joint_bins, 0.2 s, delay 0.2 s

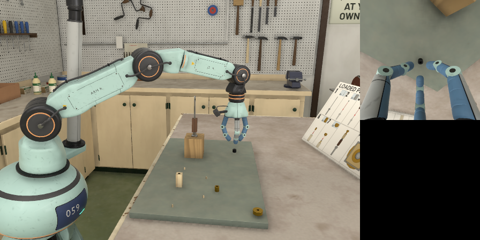R joints -40 53 46 -5 75 -68, 510 432 996, 1 0 -100, -33 94 0, 31, tips 0 -23 147, 21 12 147, -20 12 146. Torso joints 286. Base. Camera 753 -739 1397, -36 89 -27, 93 38 0

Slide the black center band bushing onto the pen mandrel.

128 131 131 128 122 128 33 128 128 128 128 128 128 128 128 128 128 128 128 128
